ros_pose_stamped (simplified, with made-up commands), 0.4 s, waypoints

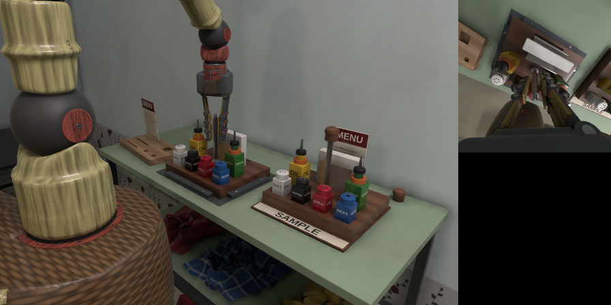R 510 9 132, 0 0 -100, 29 -96 0, 24. Base. Camera -282 -547 460, 78 50 -37, 54 -84 1
pose: {position: {x: 0.5096, y: 0.0087, z: 0.1315}, orientation: {x: 0.989, y: 0.147, z: -0.001, w: 0.000}}
gripper: {position: 0.0240}
base: {forward: 0.0000, left: 0.0000, turn_left: 0.000}

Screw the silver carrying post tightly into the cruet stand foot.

pose: {position: {x: 0.5091, y: 0.0085, z: 0.1303}, orientation: {x: 0.942, y: 0.335, z: -0.003, w: -0.003}}
gripper: {position: 0.0238}
